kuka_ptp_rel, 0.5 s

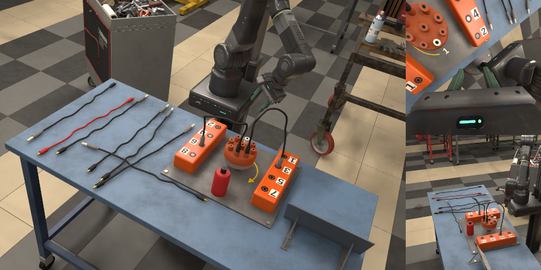R joints -58 24 96 -7 81 88, 318 237 224, -10 -37 -92, -46 -81 37, 46. Torso joints 500. Base. Camera 1569 529 1028, -73 -29 -62, -46 88 14

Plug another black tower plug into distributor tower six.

PTP_REL {A1 20.35, A2 -4.34, A3 7.92, A4 3.21, A5 -0.66, A6 -27.67}
